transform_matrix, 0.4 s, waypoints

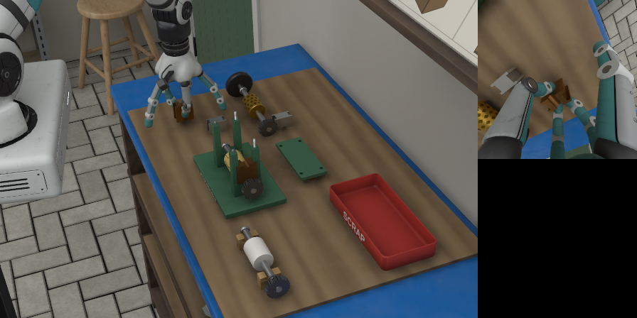R 366 474 48, -1 0 -100, -22 97 0, 16, tips 0 -19 146, 89 -29 145, 8 13 145, -7 12 145, -89 -29 145. Base. Camera 362 -1067 986, 7 81 -58, 99 -12 -6
matrix: -0.974 -0.225 -0.010 0.366 -0.225 0.974 -0.002 0.474 0.010 0.000 -1.000 0.048; gripper: 0.016; thumb: 0.000 -0.019 0.146; index: 0.089 -0.029 0.145; middle: 0.008 0.013 0.145; ring: -0.007 0.012 0.145; little: -0.089 -0.029 0.145
base: 0.000 0.000 0.000

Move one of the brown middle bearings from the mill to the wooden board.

matrix: -0.974 -0.225 -0.004 0.365 -0.225 0.974 -0.008 0.475 0.006 -0.007 -1.000 0.035; gripper: 0.010; thumb: 0.000 0.005 0.129; index: 0.089 -0.030 0.145; middle: 0.006 -0.004 0.135; ring: -0.005 -0.006 0.135
